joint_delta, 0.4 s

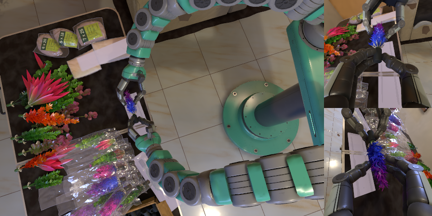R joints -8 23 11 14 62 21 -67, 838 -28 103, 31 80 -51, 86 0 52, 29, tips 0 -24 145, 12 23 146, -12 21 146. L joints 17 22 -8 18 -92 -20 117, 818 54 106, 37 -80 -48, -92 -22 -34, 8, tips 0 14 145, 12 -12 147, -12 -10 146. Camera 736 204 1028, -2 -20 -98, -99 11 0

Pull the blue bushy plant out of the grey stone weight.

R510502501495490506508485t500512496i500490497m500493498 L500500500500499500501492t500484493i500513494m500511496
